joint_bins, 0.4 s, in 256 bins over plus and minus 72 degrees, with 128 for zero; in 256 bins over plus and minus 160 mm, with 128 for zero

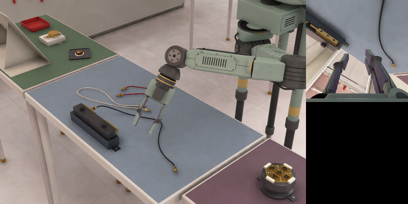R joints -67 105 81 126 -76 -72 -105, 742 12 88, 57 1 -82, -53 77 -36, 45. Torso joints 592. Base. Camera 1411 983 938, -49 -68 -54, -80 60 -2

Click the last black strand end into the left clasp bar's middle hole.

119 126 128 106 105 114 138 104 128 128 128 128
